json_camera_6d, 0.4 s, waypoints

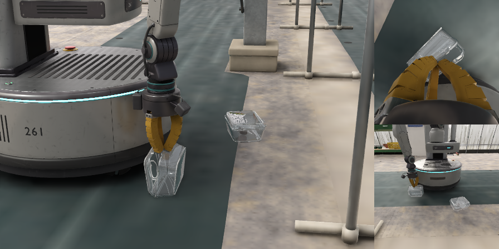R -58 60 1249, 1 94 34, -62 27 -74, 1. Camera 575, -1 -94 -34
{"arm": {"position": [-0.058, 0.060, 1.249], "rotation": [0.787, 0.204, -0.582, -0.617, 0.272, -0.738], "gripper": 0.001}}

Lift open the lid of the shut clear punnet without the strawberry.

{"arm": {"position": [-0.070, 0.063, 1.246], "rotation": [0.915, 0.125, -0.383, -0.403, 0.311, -0.861], "gripper": 0.021}}
